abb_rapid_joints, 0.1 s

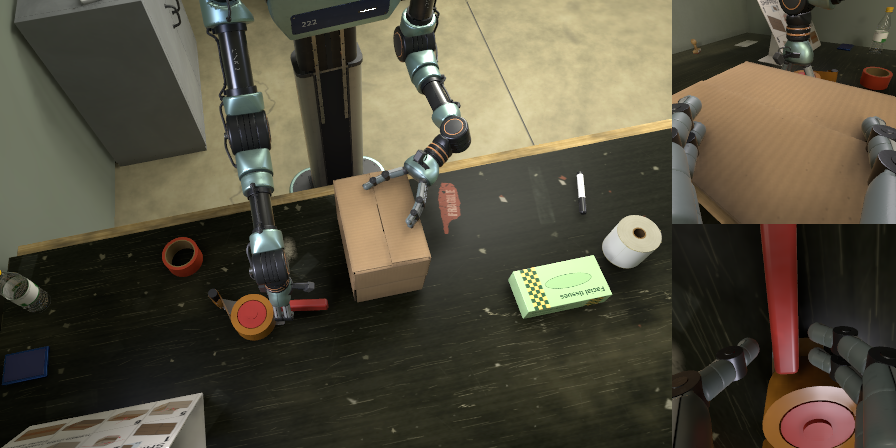R joints 37 5 44 5 -81 10, 590 -287 48, -1 1 -100, 97 -23 -1, 40, tips 0 -30 146, 12 28 147, -12 28 147. L joints -10 -4 103 70 -64 5, 469 19 208, 46 -86 -24, -89 -46 -7, 126, tips 0 75 146, 12 -74 147, -12 -74 146. Torso joints 871. Base. Camera 1082 -213 1318, -47 7 -88, 25 97 -5
T_ROB_R: MoveAbsJ [36.9,5.1,43.9,4.6,-81.4,9.6], vmax, fine, tool0;
T_ROB_R: g_MoveTo 40.2;
T_ROB_R: Set_thumb [0.0,-29.5,145.8];
T_ROB_R: Set_index [11.5,27.5,146.8];
T_ROB_R: Set_middle [-11.5,28.1,147.0];
T_ROB_L: MoveAbsJ [-10.1,-3.7,102.6,70.0,-64.0,5.2], vmax, fine, tool0;
T_ROB_L: g_MoveTo 126.1;
T_ROB_L: Set_thumb [0.0,74.6,145.6];
T_ROB_L: Set_index [11.5,-74.2,146.5];
T_ROB_L: Set_middle [-11.5,-74.5,146.3];
Set_torso [871.0];
Set_base [0.0,0.0,0.0];

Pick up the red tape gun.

T_ROB_R: MoveAbsJ [38.0,5.0,39.5,4.4,-78.0,9.4], vmax, fine, tool0;
T_ROB_R: g_MoveTo 40.1;
T_ROB_R: Set_thumb [0.0,-29.3,145.8];
T_ROB_R: Set_index [11.5,27.3,146.7];
T_ROB_R: Set_middle [-11.5,28.0,147.0];
T_ROB_L: MoveAbsJ [-10.2,-3.7,102.1,69.8,-63.8,4.9], vmax, fine, tool0;
T_ROB_L: Set_thumb [0.0,73.5,145.7];
T_ROB_L: Set_index [11.5,-73.3,147.4];
T_ROB_L: Set_middle [-11.5,-77.2,145.1];
